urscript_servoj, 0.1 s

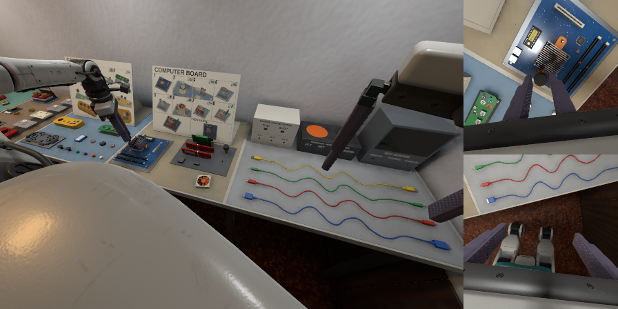R joints 122 21 -90 99 122 -97 80, 370 -46 297, 0 0 -100, 0 -100 0, 128. L joints 27 103 -51 67 -69 74 -62, 265 726 67, 0 0 -100, -46 -89 0, 32. Torso joints 351. Head 38 46. Camera 133 49 495, 54 42 -73, 61 -79 0
servoj([2.1354, 0.3708, -1.5623, 1.7233, 2.1264, -1.6939, 1.3906]) # right
rq_move(0) # right
servoj([0.4672, 1.7964, -0.8919, 1.1669, -1.2089, 1.2839, -1.0770]) # left
rq_move(191) # left
set_torso([0.351])
set_head([0.6589, 0.8112])

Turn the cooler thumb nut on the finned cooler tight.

servoj([2.1348, 0.3715, -1.5625, 1.7242, 2.1260, -1.6933, 1.3905]) # right
servoj([0.4511, 1.7991, -0.8861, 1.1682, -1.2002, 1.2760, -0.6160]) # left
set_head([0.6571, 0.8113])
